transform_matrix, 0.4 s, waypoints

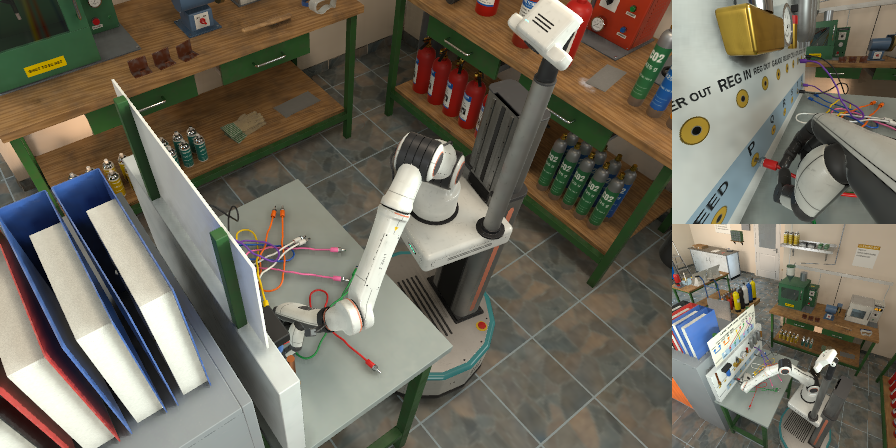R 707 268 62, 58 15 -80, 25 -97 1, 0, tips 23 56 154, 26 73 158, 9 64 89, -14 61 79, -31 59 72. Base. Camera 831 953 1409, -26 -58 -77, -92 39 1
matrix: 0.773 0.253 0.581 0.707 0.207 -0.967 0.146 0.268 0.599 0.007 -0.800 0.062; gripper: 0.000; thumb: 0.023 0.056 0.154; index: 0.026 0.073 0.158; middle: 0.009 0.064 0.089; ring: -0.014 0.061 0.079; little: -0.031 0.059 0.072
base: 0.000 0.000 0.000

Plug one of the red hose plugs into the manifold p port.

matrix: 0.747 0.223 0.627 0.708 0.172 -0.975 0.142 0.271 0.643 0.002 -0.766 0.066; thumb: 0.027 0.075 0.144; index: 0.032 0.052 0.142; ring: -0.014 0.062 0.079; little: -0.030 0.059 0.072
